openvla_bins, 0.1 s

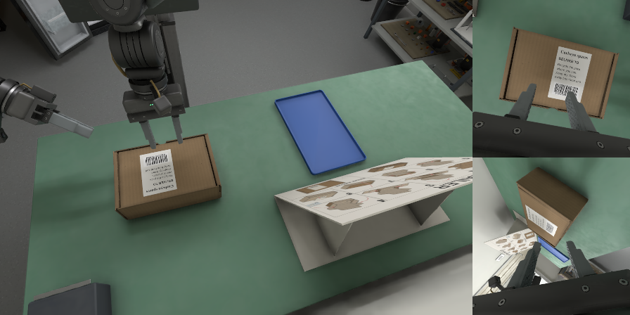R -329 -58 551, 78 41 48, -46 -15 88, 50. L -160 -40 573, 4 73 68, -97 21 -16, 50. Base. Camera 629, 4 -49 -87

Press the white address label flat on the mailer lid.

128 128 128 128 128 128 116 142 119 125 128 128 128 115 128 128 128
